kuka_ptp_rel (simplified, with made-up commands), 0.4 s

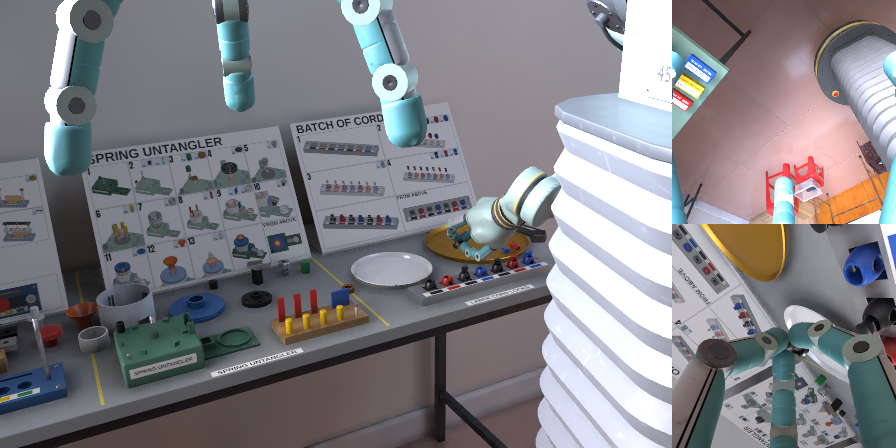R joints -45 18 15 128 -5 -89 -9, 147 -535 85, 22 -78 -58, 76 51 -40, 5, tips 0 -5 146, 11 6 146, -12 7 146. L joints 122 37 -109 80 -105 118 -91, 538 261 496, 0 0 -100, 0 -100 0, 142, tips 0 82 147, 71 -41 147, -71 -41 147. Torso joints 470. Base. Camera 536 581 553, -12 -93 -34, -99 15 -5

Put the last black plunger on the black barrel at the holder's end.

R: PTP_REL {A1 10.67, A2 1.75, A3 -18.89, A4 -11.15, A5 -16.93, A6 -14.67, A7 -19.06}
R: GRIP(0.0)
L: PTP_REL {A1 0.05, A2 0.08, A3 0.02, A4 0.15, A5 0.00, A6 0.00, A7 0.08}
